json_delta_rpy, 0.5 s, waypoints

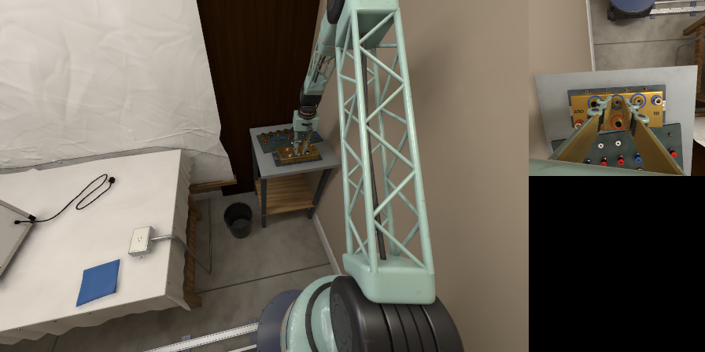R 846 -188 84, 0 0 -100, 20 98 0, 27. Camera 55 194 859, 63 -13 -77, -20 -98 0

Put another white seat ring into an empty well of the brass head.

{"arm": {"position": {"x": 19.9, "y": -1.1, "z": 14.8}}}
